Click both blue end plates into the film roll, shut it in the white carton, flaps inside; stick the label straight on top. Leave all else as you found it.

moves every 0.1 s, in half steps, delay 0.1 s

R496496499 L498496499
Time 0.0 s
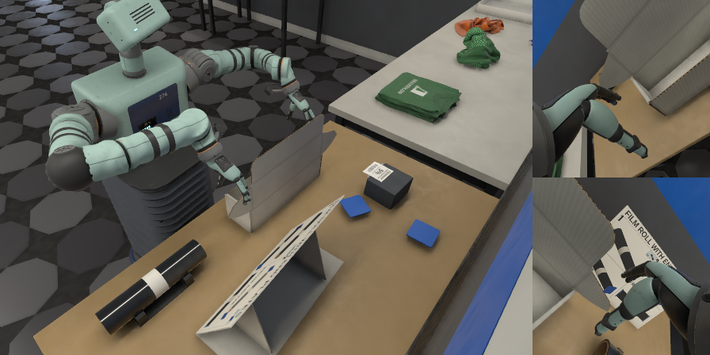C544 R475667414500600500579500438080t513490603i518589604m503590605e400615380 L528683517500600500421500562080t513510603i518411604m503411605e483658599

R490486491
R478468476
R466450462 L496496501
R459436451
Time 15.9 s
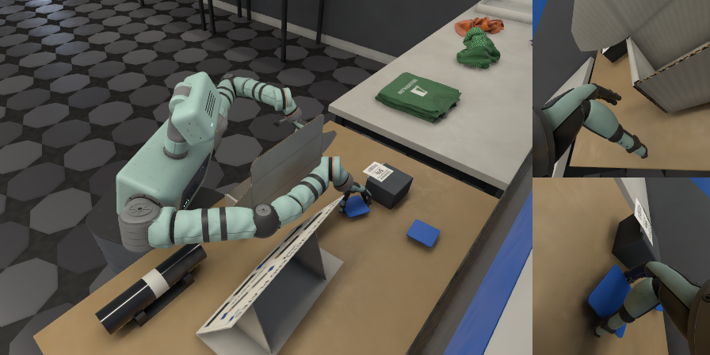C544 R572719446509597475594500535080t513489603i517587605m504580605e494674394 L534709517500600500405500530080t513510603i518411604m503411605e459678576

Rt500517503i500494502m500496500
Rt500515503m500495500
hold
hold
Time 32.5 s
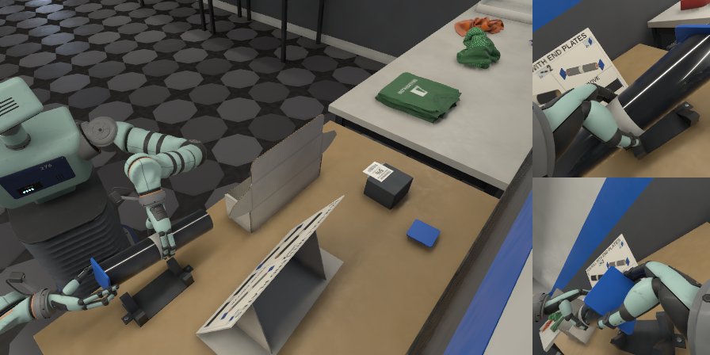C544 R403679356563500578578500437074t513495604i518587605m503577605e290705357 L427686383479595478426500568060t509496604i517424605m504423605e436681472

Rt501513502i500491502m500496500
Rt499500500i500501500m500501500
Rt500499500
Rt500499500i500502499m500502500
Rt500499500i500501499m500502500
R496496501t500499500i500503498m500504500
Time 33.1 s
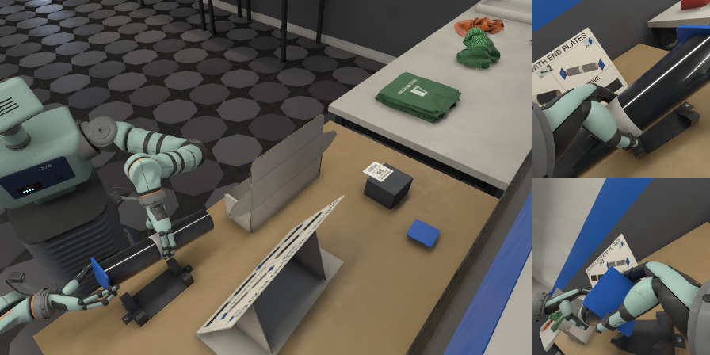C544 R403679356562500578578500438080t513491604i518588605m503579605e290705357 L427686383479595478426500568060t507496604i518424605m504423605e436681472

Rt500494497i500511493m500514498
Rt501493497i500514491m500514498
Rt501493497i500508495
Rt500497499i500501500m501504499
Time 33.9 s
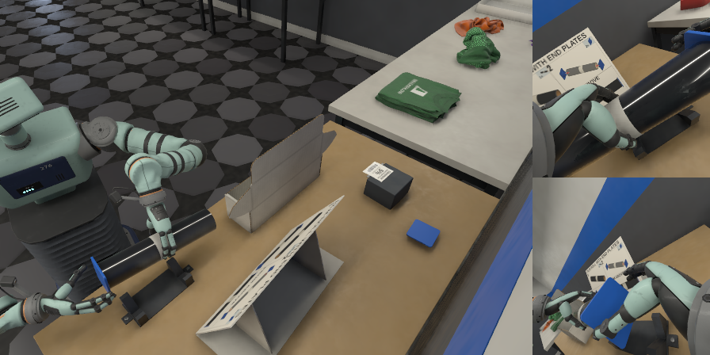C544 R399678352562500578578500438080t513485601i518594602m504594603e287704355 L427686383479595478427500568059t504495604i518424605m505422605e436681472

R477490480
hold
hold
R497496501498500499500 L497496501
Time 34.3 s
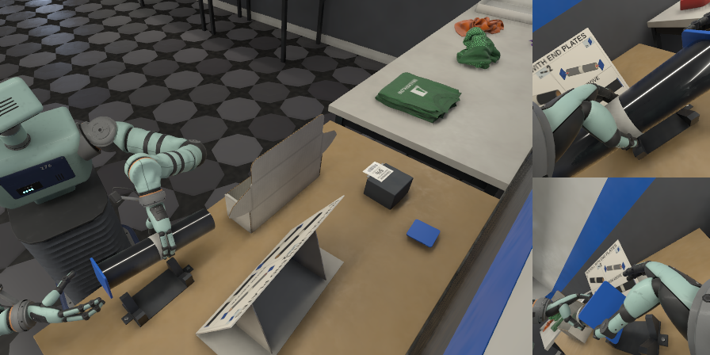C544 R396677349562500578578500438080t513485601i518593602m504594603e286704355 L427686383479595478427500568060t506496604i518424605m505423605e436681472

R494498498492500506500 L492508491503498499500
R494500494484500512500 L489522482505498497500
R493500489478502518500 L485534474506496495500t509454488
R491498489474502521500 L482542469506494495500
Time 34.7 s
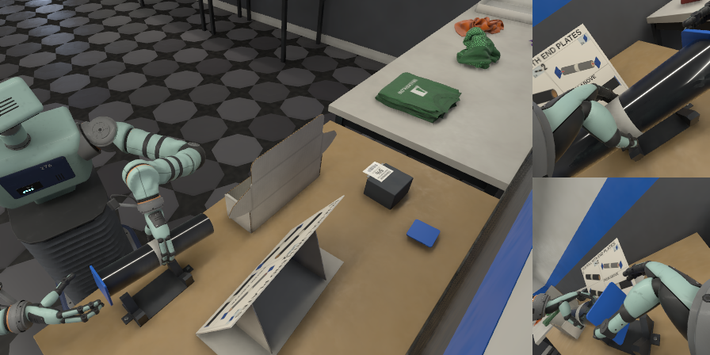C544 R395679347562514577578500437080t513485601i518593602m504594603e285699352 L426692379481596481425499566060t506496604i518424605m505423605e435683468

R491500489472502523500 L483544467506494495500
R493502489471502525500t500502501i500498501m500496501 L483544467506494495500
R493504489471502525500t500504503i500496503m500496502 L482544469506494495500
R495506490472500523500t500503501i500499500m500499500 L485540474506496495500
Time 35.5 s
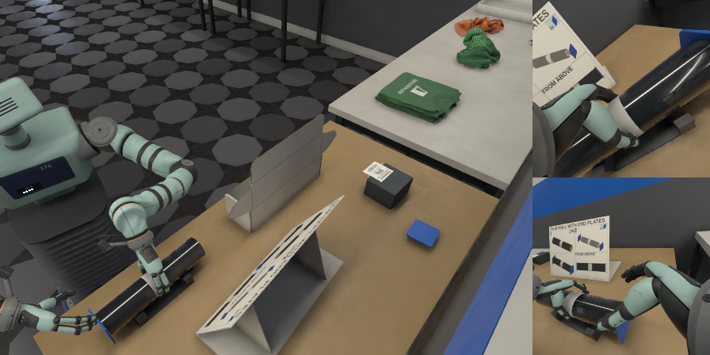C544 R394686340549564559576502435080t513493604i518588604m504589605e286681348 L422710369486598486421498562060t508496604i518424605m504423605e430690458

R500510494484502512500t500498499i500501500m500500501 Lt502487500i499508500m500504500
R498500499494500505500t500491498m500503500 Lt502501500i500499500m499500500
R497498501 Lt502501500i500498500m499499500
Lt502502500i500498500m499499500
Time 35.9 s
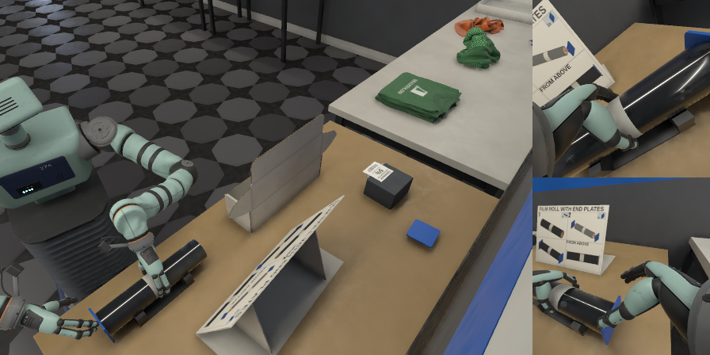C544 R394688339545571554576501435080t513492604i518589604m504589605e287679348 L422711369486598486421498562064t506498604i518422605m505421605e430691458

Lt502502500i500498500m500498500
Lt503505500i500495500m500495500
Lt504511500i500492500m500489500
Lt504512499i500492499m499491500
Lt503507499
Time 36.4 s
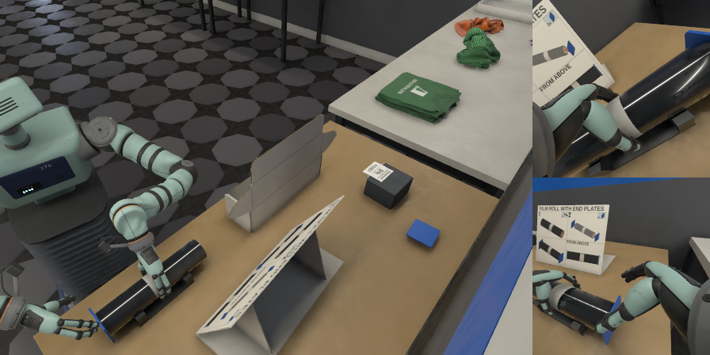C544 R394688339545571554576501435080t513490603i518589604m504590605e287679348 L422711369486598486421498562080t509507604i518414605m504413606e430691458

Lt502502500
hold
Lt501499501m500501500
hold
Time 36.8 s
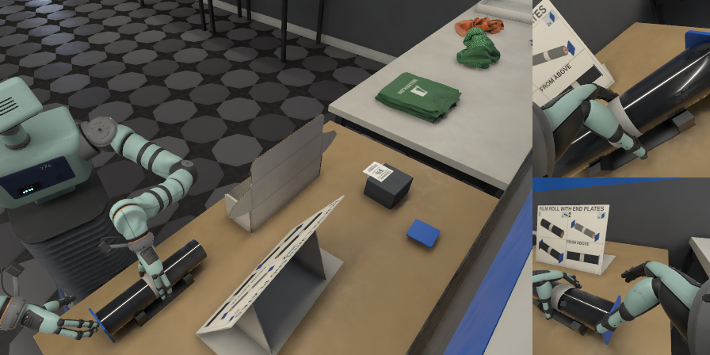C544 R394688339545571554576501435080t513490603i518589604m504590605e287679348 L422711369486598486421498561080t512510603i518411604m504411605e430691458

hold
R507498513495500503500 L509470511
R519500525489502509500 L519444525500502500500
R537504543483502516500 L530438545
R549508559475500519500 L536442559
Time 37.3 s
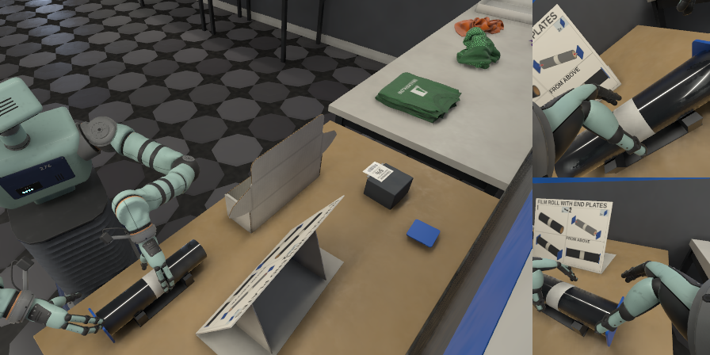C544 R399689344541578548575501434080t513490603i518589604m504590605e292676349 L426702374486598486422498562080t512509603i518411604m504411605e433686463

R555510565472502523500 L535452561e519482548
R557510566471502525500 L532464560e514488548
R558512564471502525500 L530474560
R555512565472502523500 L528476559
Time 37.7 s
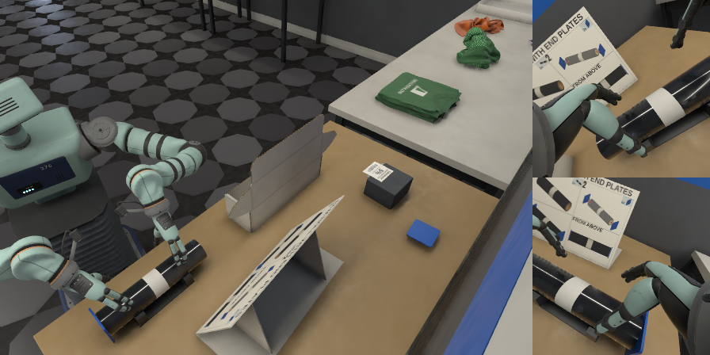C544 R411693357525592530575501434080t513490603i518589604m504590605e309668358 L434694388486598486422498562080t512510603i518411604m504411605e437681476

R553520565472502523500 L527474561
R550532560473502521500 L525472562
R533548542481500515500 L518474558
R514560521489500507500 L509474551
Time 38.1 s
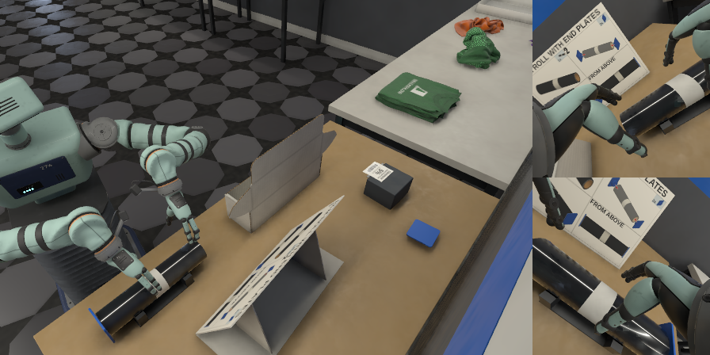C544 R422701369510599512574501433080t513490603i518589604m504590605e325666373 L440689402486598486422498562080t512509603i518411604m504411605e438676490

R503556505 L499478535
R496542501 L497484522
R496522501 L496490511
Le500508494
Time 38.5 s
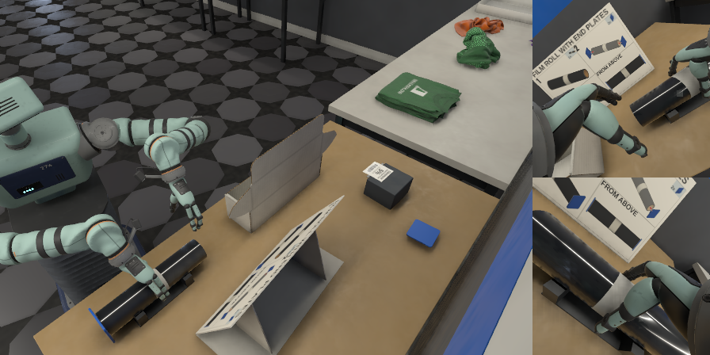C544 R423711369509599510574500433080t513490603i518589604m504590605e326671374 L440686407486598486422498562080t512509603i518411604m504411605e437673496

hold
Rt500507501i500498501m500497500 L497496501
Rt500509501i500495501m500495500 L497496501
hold
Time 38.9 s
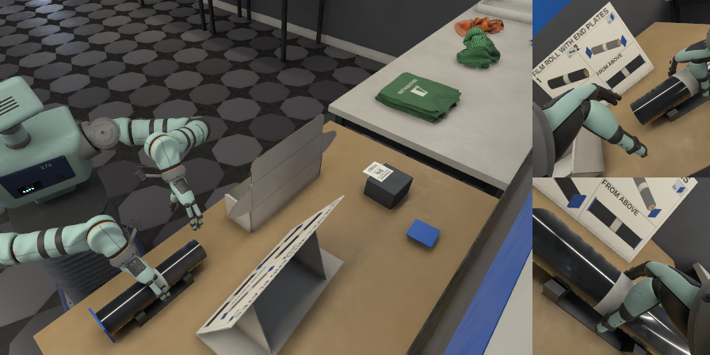C544 R423711370509599510574500433079t513495604i517587605m504587605e326671374 L440686407486598486422498562080t512509603i518411604m504411605e437674495

Rt499506500i500495500m500495500
Rt499501500i500495500m500495500
Ri500495500m500495500
Ri500495500m500495500
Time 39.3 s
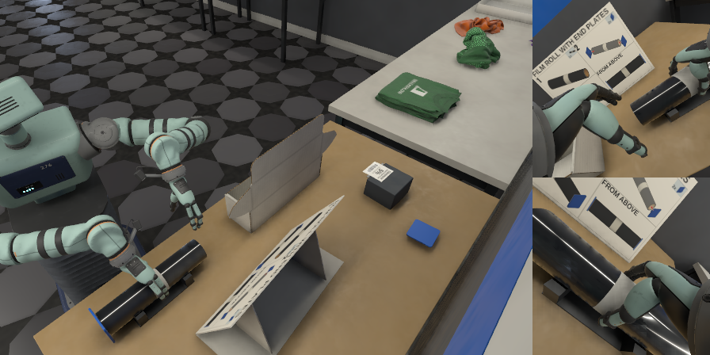C544 R423711370509599510574500433070t513498604i517580605m504581605e326671374 L440686407486598486422498562080t512509603i518411604m504411605e437674495

Ri500495500m500495500
Ri500495500m500495500
Ri500495500m500495500
Ri500499500m500495500
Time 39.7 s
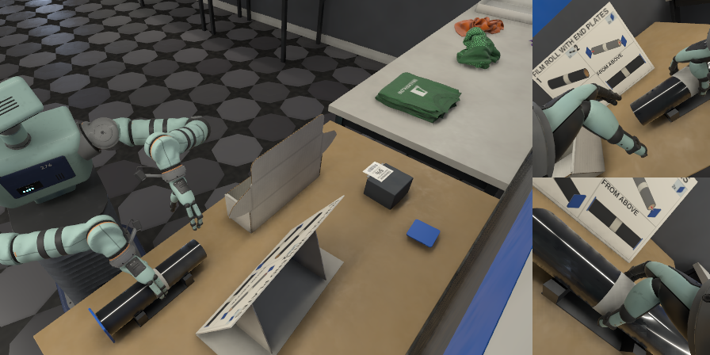C544 R423711370509599510574500433065t513498604i517575605m504575605e326671374 L440686407486598486422498562080t512509603i518411604m504411605e437674495

Rm500499500
R495496503t500518501i500489500m500495500
Rt502536497i500477498m500490499
Rt503548490i500469494m500484497
Rt503546490i499469494m500484497
Rt503546490i499468494m500483497
hold
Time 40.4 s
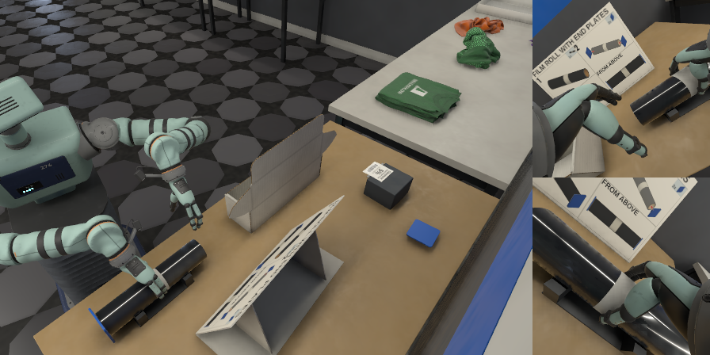C544 R423711370509599510574500433060t513502605i517574605m504574605e326671374 L440686407486598486422498562080t512509603i518411604m504411605e437674495

hold
R496464501 L497466501
R494432500e503462503 L497434501
R475410499e489450488 L496420501501500498500
R454398494 L496422501503502497500
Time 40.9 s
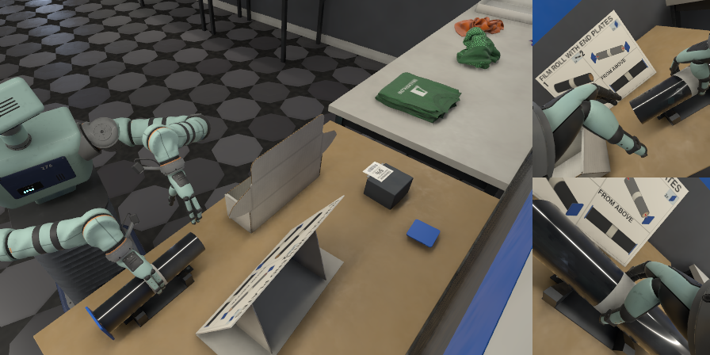C544 R421700369509599510574500433060t513502605i517574605m504575605e324664372 L440676407486598487422498562080t512509603i518411604m504411605e438668493

R438398491 L498430499504502495500
R430410489 L498440499506502494500
R426414488 L500448500506504494500
R422416488 L499452502506504494500
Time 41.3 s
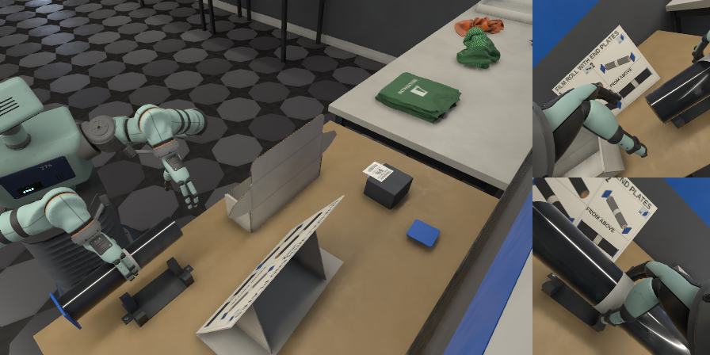C544 R407680367510599510574499433060t513502605i517574605m504575605e313654363 L441662407490599491423498564080t512509603i518411604m504411605e437660487

R419416490 L499454504507504492500
R419416490 L496456507507504492500
R419416490 L495456511507502492500
R419416490 L494456513507502492500
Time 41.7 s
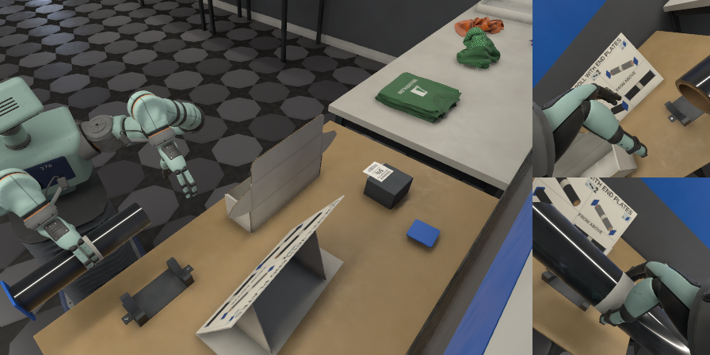C544 R390663365510599510574499433060t513502605i517574605m504575605e299645357 L441653408496600497425499566080t512509603i518411604m504411605e436653484

R421414490 L491458516506504494500
R423414491 L491458522506504494500
R423414491 L490458526507504492500
R423416491 L488460526507504492500
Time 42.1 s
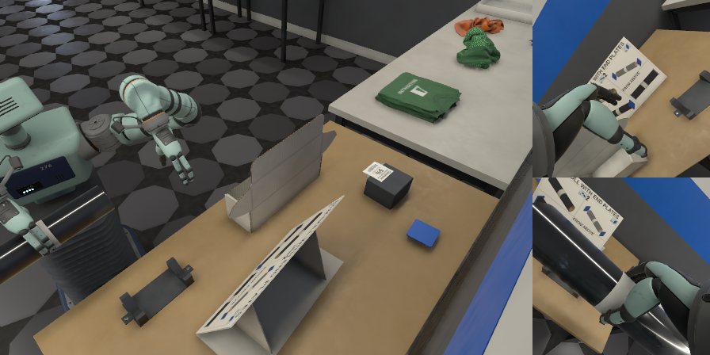C544 R373646362510599510574499433060t513502605i517574605m504575605e286635356 L440644413501600502427499568080t512509603i518411604m504411605e434647485

R435430492 L489466522506504494500
R451446495 L491474516506502495500
R473468498 L496486507
hold
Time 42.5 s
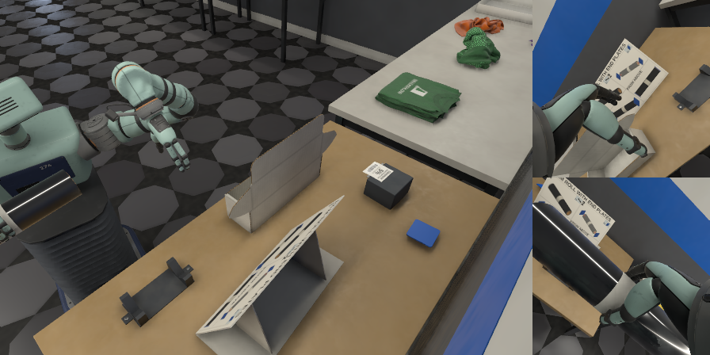C544 R363635361510599510574500433060t513502605i517574605m504575605e279630357 L439639416505600506428499569080t512509603i518411604m504411605e433643486

hold
L497496503
hold
Lt500503499i500497499m500499499
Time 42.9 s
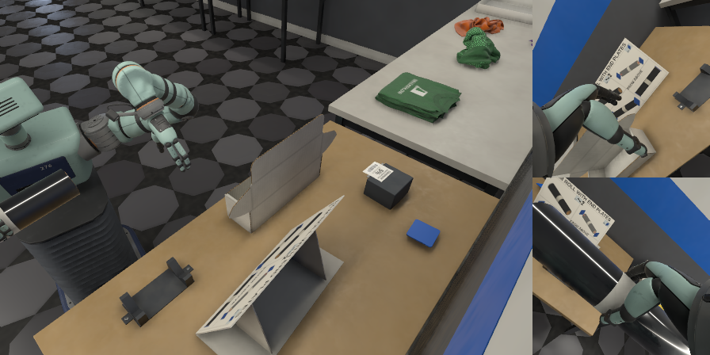C544 R363635361509599510574500433060t513502605i517574605m504575605e279630357 L439639416505600506428499569080t512509603i518411604m504411605e433643486

Lt500510495i500489494m500493496
Lt500517491i499484490m500485492
Lt500518488i499483488m500485490
Lt498513490i500485489m500485489
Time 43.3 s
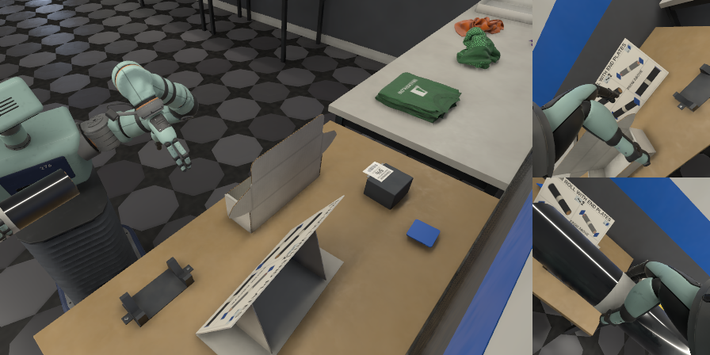C544 R363635361509599510574500433060t513502605i517574605m504575605e279630357 L439639416505600506428499569080t513525596i517398598m503399599e433643486

Lt500506494i501490491m500490492
Lt501503496i500496495
hold
Li500501500
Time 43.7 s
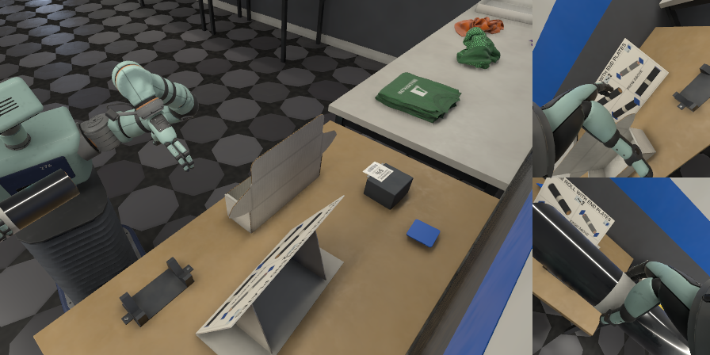C544 R363635361509599510574500433060t513502605i517574605m504575605e279630357 L439639417505600506428499569080t513531589i518390590m503389591e433643486

B501503500
B503508501
B506514501
B508520501
